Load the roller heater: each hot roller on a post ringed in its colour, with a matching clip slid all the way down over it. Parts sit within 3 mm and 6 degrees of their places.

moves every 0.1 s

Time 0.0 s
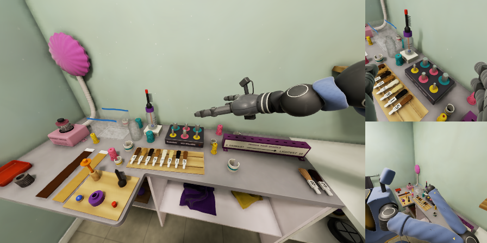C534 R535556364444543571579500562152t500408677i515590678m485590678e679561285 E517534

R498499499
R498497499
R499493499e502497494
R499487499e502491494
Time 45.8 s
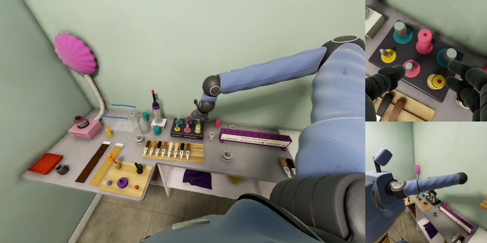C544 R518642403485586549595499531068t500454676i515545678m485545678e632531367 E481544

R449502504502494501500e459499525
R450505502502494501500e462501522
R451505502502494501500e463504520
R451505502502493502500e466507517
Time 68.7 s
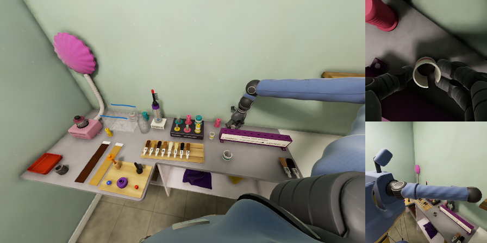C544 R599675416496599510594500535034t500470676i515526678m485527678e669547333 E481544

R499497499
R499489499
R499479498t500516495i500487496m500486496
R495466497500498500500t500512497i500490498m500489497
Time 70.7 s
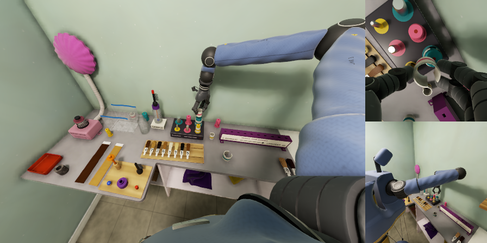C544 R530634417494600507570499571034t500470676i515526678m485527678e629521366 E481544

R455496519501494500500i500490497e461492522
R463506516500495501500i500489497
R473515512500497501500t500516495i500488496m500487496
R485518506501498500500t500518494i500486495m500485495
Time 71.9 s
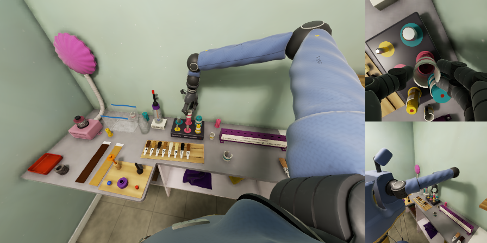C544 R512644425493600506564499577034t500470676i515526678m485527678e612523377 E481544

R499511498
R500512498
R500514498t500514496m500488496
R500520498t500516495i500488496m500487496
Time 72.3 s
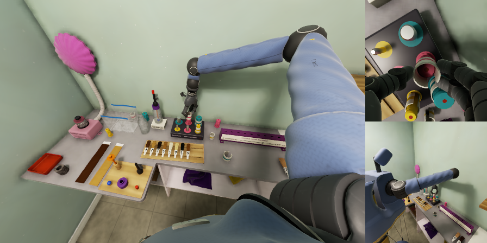C544 R512649425493600507564499577034t500470676i515526678m485527678e611526378 E481544

R500524499t500518494i500486496m500485495e496513504
R500525499t500519494e498511503
R500524499
R500519498
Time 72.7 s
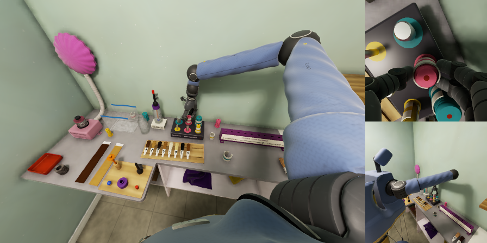C544 R512658425493600506564500577033t500470676i515525677m485526677e610530379 E481544

R500514498
R500509498
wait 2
Rt500514496i500490497m500488497
R500500499t500505499i500496499m500496499
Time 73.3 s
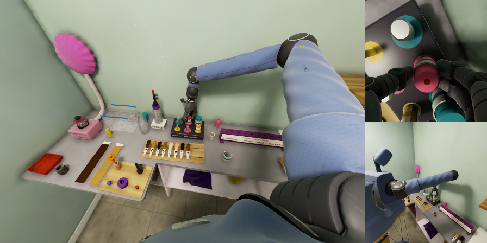C544 R512661425493600507564499577033t500470676i515525677m485527677e609532380 E481544

Rt500499500i500501500m500501500
Rt500498500i500502500m500502500
R499500498t500497500i500503500m500503500
R499499498t500497500i500504500m500504500
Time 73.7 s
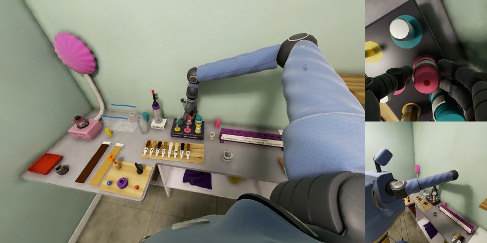C544 R512661425493600506564500577039t500467676i515528678m485529678e609532380 E481544

Rt500494500i500508500m500507500
R499496498t500497500
R499488498
R499480499
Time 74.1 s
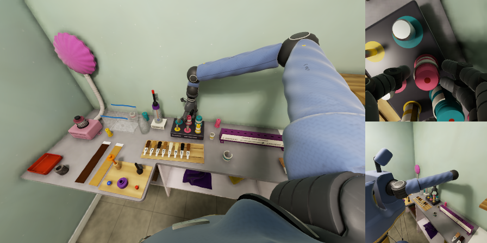C544 R512658425493600507564499577050t500463676i515535678m485536678e610531379 E481544

R498469498
R493463497
R479467492501502501500
R465477486502503502500e483490505
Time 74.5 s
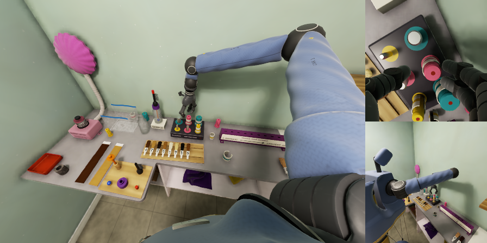C544 R506645423492599508566500575050t500463676i515536678m485536678e609525378 E481544

R454486484502503503500e475494509
R449490483503503503500e471498511
R448493482503504503500e470500511
R448492483503504504500e468500510
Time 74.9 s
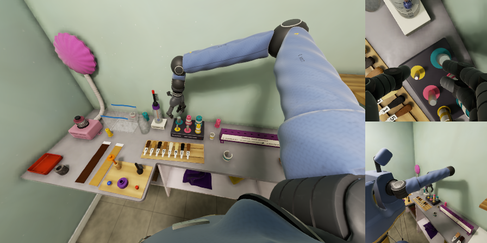C544 R485642416488599512570499572050t500463676i515536678m485536678e597523383 E481544

R449492483504504504500
R448492484504505504500
R448492485504505504500
R447493486504505505500
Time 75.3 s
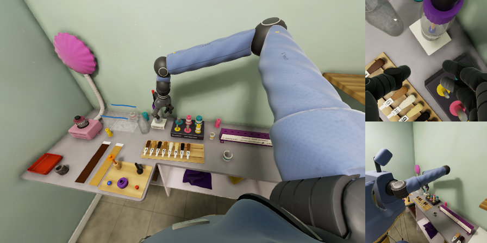C544 R466639411485597518574499567050t500463676i515536678m485536678e581522387 E481544

R447492487505505505500e461499506
R448492488505505504500
R447492488505505504500
R447493489505505504500
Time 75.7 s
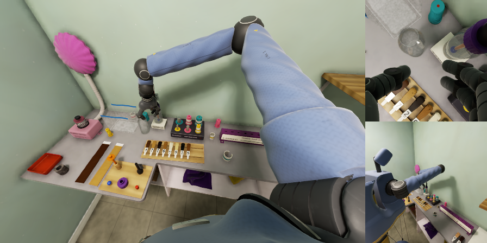C544 R440636405480594526580500560050t500463676i515536678m485536678e562521389 E481544

R447492490506505504500
R447492491506505504500e453501499
R447492492506505504500e451498496
R446492492505505504500
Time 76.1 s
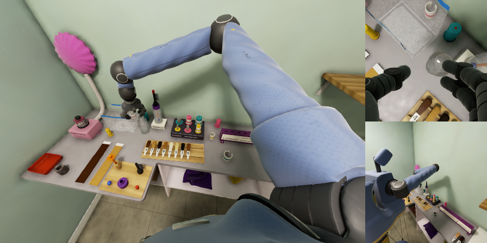C544 R417633403478591535584500554050t500463676i515536678m485536678e540520388 E481544

R446492493505505504500
R446493495506505504500
R446493496506505503500
R446492497506505503500
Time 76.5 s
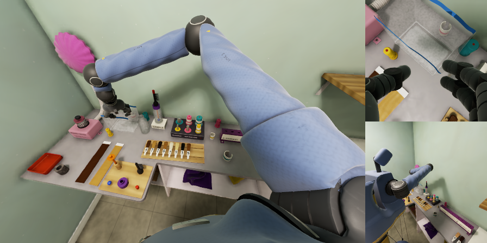C544 R394630401477587543588500547050t500463676i515536678m485536678e517520383 E481544

R446492498505505503500
R447493499505504503500
R446494500505504502500
R447498501505503502500
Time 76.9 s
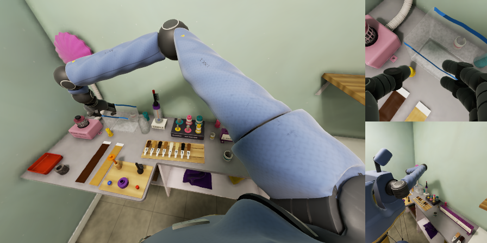C544 R371628402478584550591500541050t500463676i515536678m485536678e495522375 E481544

R453508500505503502500
R463521500504502502500
R479535500
R492545500502500501500
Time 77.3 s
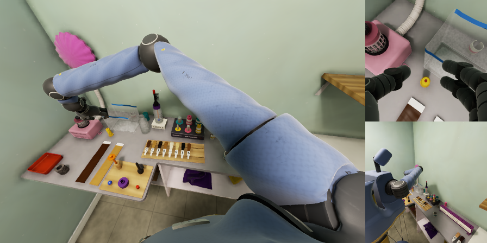C544 R358639402478581554592500538050t500463676i515536678m485536678e480531368 E481544

R500548500
R502544499
R502533499
R501521499
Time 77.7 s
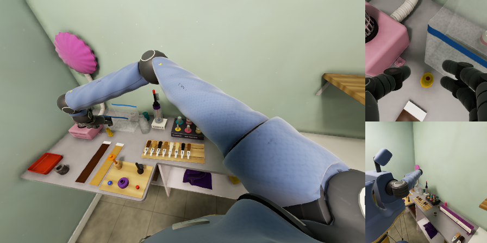C544 R358657402478581554592500539050t500463676i515536678m485536678e477542367 E481544

R501510499
hold
hold
hold
hold
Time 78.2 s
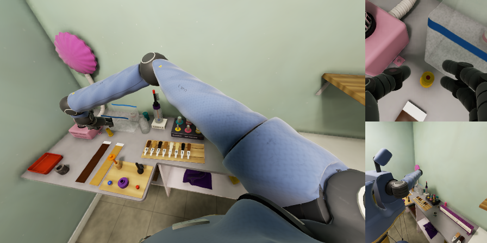C544 R358658402477581554592500539050t500463676i515536678m485536678e477544368 E481544

hold
R501499499
R502499499
hold
hold
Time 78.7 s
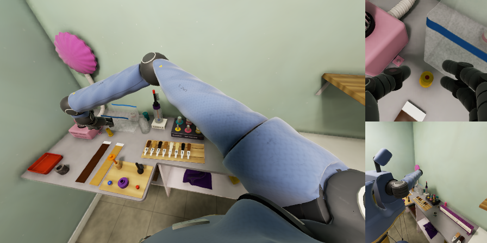C544 R359658402477581554592500539050t500463676i515536678m485536678e477544368 E481544

hold
R501507498t500505500i500496500m500496500
R502516498
R502522498i500496500m500496500
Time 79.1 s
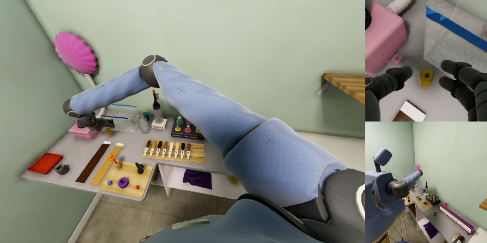C544 R359663402477581555592500539043t500467676i515532678m485533678e477547368 E481544

R501523498t500505500i500496500m500496500
R500519498i500496500m500496500
R501513499t500504500i500496500m500496500
R501506498t500504500i500496500m500496500
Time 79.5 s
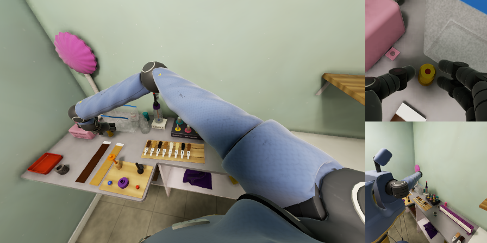C544 R359671402478581554592500539034t500471676i515528678m485528678e476552367 E481544

Rt500504500i500496500m500496500
Rt500504500i500496500m500496500
Rt500504500i500496500m500496500
Rt500504500i500496500m500496500
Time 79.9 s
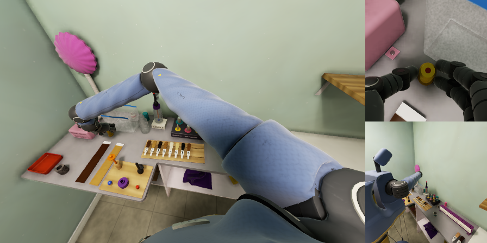C544 R359671402477581554592500539026t500476676i515524678m485524678e476552368 E481544

Rt500504500i500496500m500496500
Rt500504500i500496500m500496500
Rt500499500i500501500m500496500
Rm500500501
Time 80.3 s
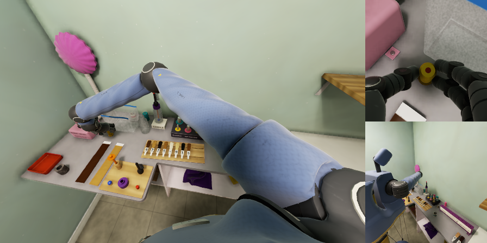C544 R359671402477581554592500539021t500478677i515522678m485521678e476552367 E481544

Rt500504498i500497499m500499499
Rt500509498i500494499m500497499
Rt500506498i500495499
Rt500506499i500495499m500496499
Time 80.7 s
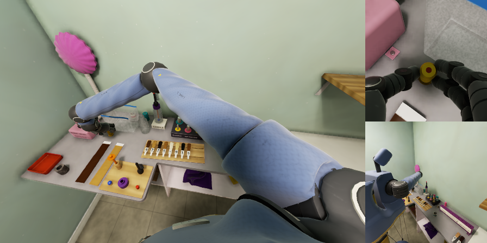C544 R359671402477581554592500539019t500480676i515522678m485520678e476552368 E481544

Ri500494498
Rt500506498m500495498
Ri500493498
hold
R500498499t500507498
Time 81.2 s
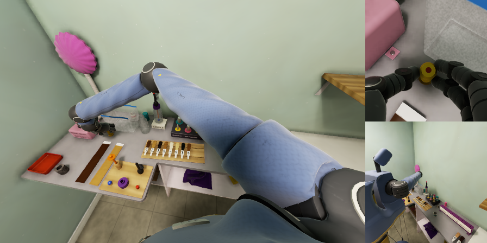C544 R359671402477581554592500539018t500480676i515522678m485520677e476552368 E481544

R500491499
R502482498i500493498e501489501
R513476494e510481506
R525476488500501500500t500508497
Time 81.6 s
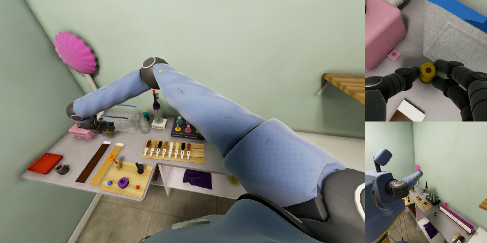C544 R361665401477581555592500539018t500480677i515521678m485519677e478547369 E481544

R536479483499501500500i500492498m500495499
R544485480t500509497
R547488480499501499500
R548489480500502499500
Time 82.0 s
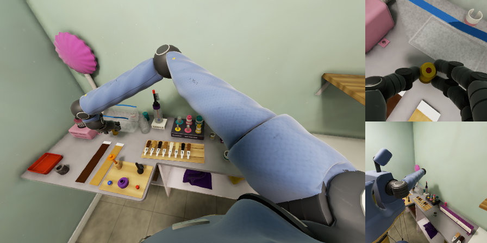C544 R379658393477581554593500538018t500480676i515522678m485519678e490539376 E481544

R549489481500502499500i500491497
R549490483499502499500
R549490486499502499500
R550490489
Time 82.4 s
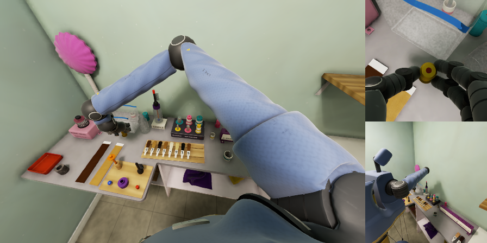C544 R400654387479581555593501536018t500480676i515521678m485519678e504533381 E481544

R551490491499502499500e530477507
R551489494e526465502
R550488496500502499500e531471504
R551489499499502499500e539483507
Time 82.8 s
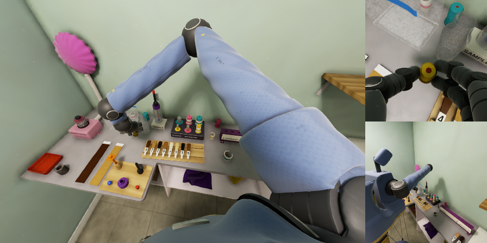C544 R419650384480581555594501534018t500480676i515521678m485519678e517521384 E481544

R552490502499502499500
R551489505499502499500
R550489507
R550489509500502499500
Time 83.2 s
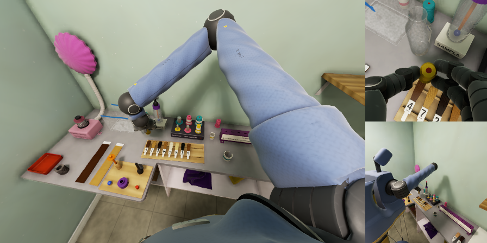C544 R444645387481582555595500532018t500480676i515521678m485519678e538516387 E481544

R549489511500502499500e553492502
R547489514499502499500e558494500
R547489516e563497498
R548490519500502499500e564499496
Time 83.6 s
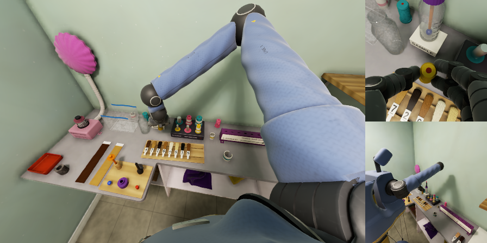C544 R465641393483582554596500530018t500480676i515521678m485519678e562513387 E481544

R546490520e563500493
R544491521500501499500e565505491
R540495519500501499500e564516491
R534500516
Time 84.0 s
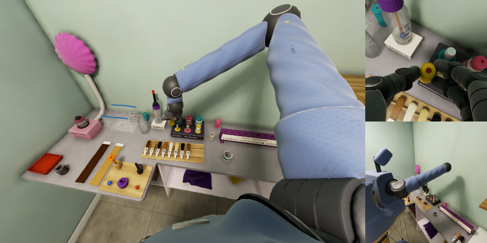C544 R484638403484582555596500528018t500480676i515521678m485519678e588515383 E481544

R521507510
R509510504
R501508500
R499502499
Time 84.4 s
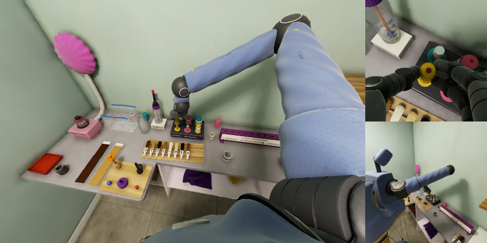C544 R490642406485582555596499528018t500480676i515521678m485519678e596519382 E481544

hold
hold
hold
hold
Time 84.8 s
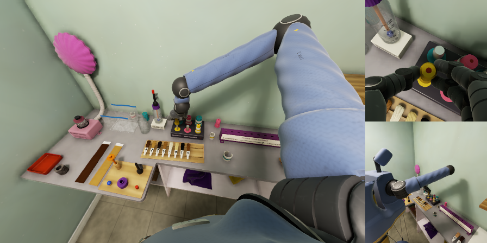C544 R490642406485582555596499528018t500480676i515521678m485519678e596520382 E481544

R498498499
hold
R498498498
hold
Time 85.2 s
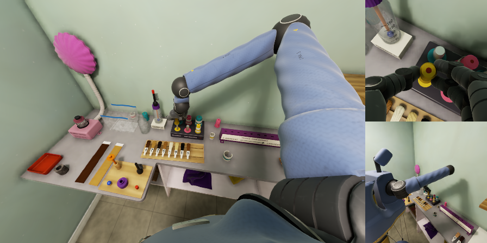C544 R490642406485582555596499528018t500480676i515521678m485519678e596519382 E481544

hold
R500504498499500499500
R501509498498500499500
R501510498498500499500
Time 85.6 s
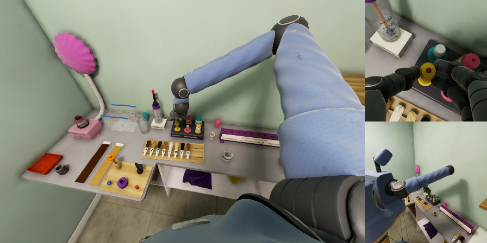C544 R490643406485583554596499528018t500480676i515521678m485519678e595521383 E481544

R500511498
R499513498
R499514498
R500517498
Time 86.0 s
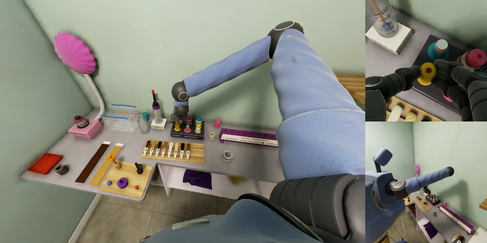C544 R490650406486584553596499528018t500480676i515521678m485519678e595525384 E481544

R500519498e499514503
R500516499
R499511499
R499506498
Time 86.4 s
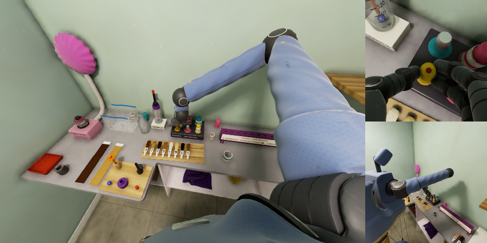C544 R490658406486584553596499528018t500480676i515521678m485519678e593530385 E481544

R499500498
hold
hold
Rt500506497i500493497m500497499
R499498498t500502499i500497499m500499500
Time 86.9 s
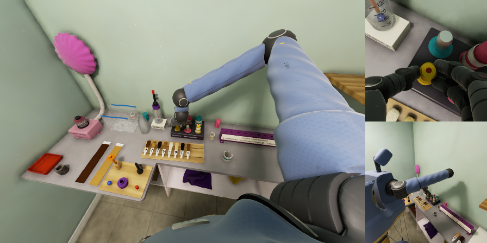C544 R490658406486584553596499528018t500480676i515521678m485519678e593530385 E481544

Rt500499500i500501500m500501500
Rt500498500i500502500m500502500
R499498499t500497500i500504500m500504500
R499496499t500496500i500504500m500505500
R499489499t500487500i500511500m500512500
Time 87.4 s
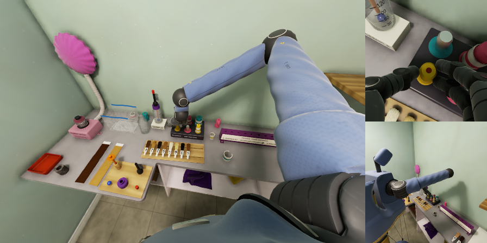C544 R490657406486584553596499528025t500477676i515525678m485523678e594530385 E481544

R500481498500501500500t500482500i500516500m500517500
R503469497500504500500i500512500
R509461497499508499500i500507500e501473494
R519466496498512499500e502473493
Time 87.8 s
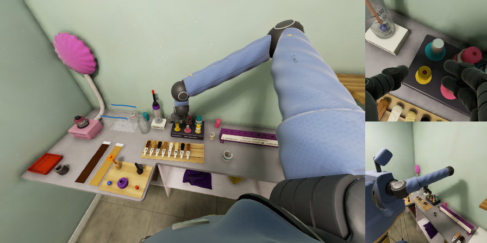C544 R492646405489584553597499522057t500459676i515539678m485539678e594521383 E481544

R528477495498516499500e506479493
R533488495498518500500e508488494
R534496494498518500500e507494496
R533500494498518499500e503490497
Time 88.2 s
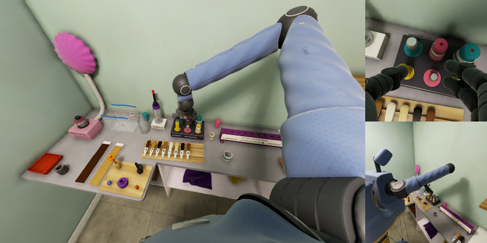C544 R506640404501586552600500498059t500459676i515540678m485540678e597514381 E481544

R531502494497518499500e496482496
R530501495498518500500e498484495
R529501495498518500500
R530502494497518500500
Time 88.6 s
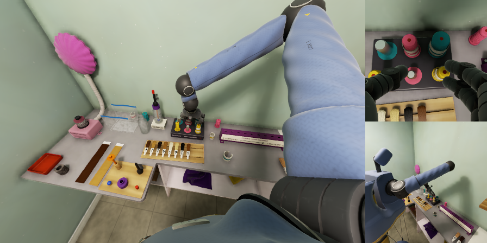C544 R520641402513587547596500472059t500459676i515540678m485540678e597509379 E481544

R529502495497518500500e506492495
R529501496498518500500e501484494
R528500495499518501500e507491494
R529502494498518501500e516501494
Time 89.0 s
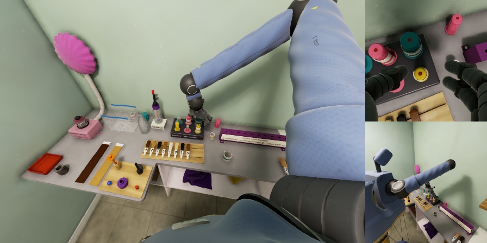C544 R533643400523589539585500448059t500459676i515540678m485540678e600504376 E481544

R530505495498518501500
R531508496498518501500
R531512495498518501500
R528519495499518501500
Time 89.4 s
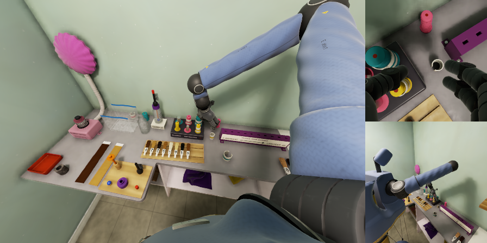C544 R545646399530591530570500429059t500459676i515540678m485540678e608508374 E481544

R524526496499517501500
R518533496499514501500e509524504
R512535497499511501500e503523506
R505528498500507501500
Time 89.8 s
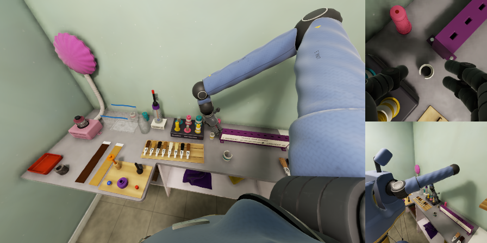C544 R555660397534592519550499414059t500459676i515540678m485540678e611517376 E481544

R500518499
R499508498
hold
hold
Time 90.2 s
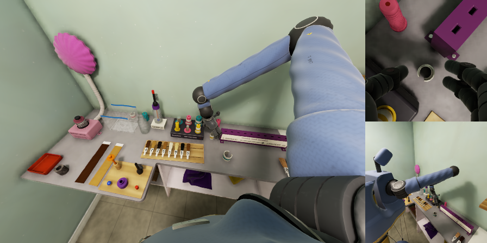C544 R556666397534592519548500412059t500459676i515540678m485540678e610520377 E481544

hold
R499505500t500504500i500496500m500496500
R499512500t500505500i500495500m500495500
R499517499i500495500
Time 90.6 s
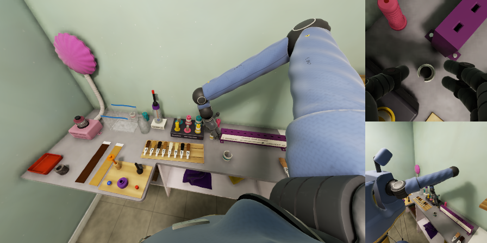C544 R556669397534592519548500412053t500461676i515537678m485537678e610522378 E481544

R499518499t500505500i500495500m500495500
R499514498t500505500i500495500m500495500
R499509498t500505500i500495500m500495500
R500504498t500505500i500495500m500495500
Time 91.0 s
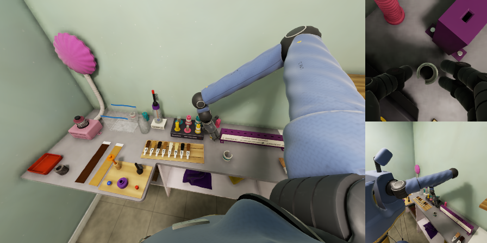C544 R555675397534592519548500412043t500466676i515532678m485533678e608527379 E481544

R500500499t500505500i500495500m500496500
Rt500505500i500495500m500496500
Rt500505500i500495500m500496500
Rt500505500i500495500m500496500
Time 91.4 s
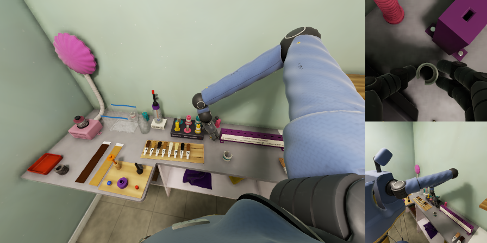C544 R556676397534592519548500412031t500473676i515526678m485527678e608527379 E481544

Rt500505500i500495500m500496500
Rt500501500i500499500m500499500
Rt500507497i500495498m500495498
Rt500514494i500489496m500489496
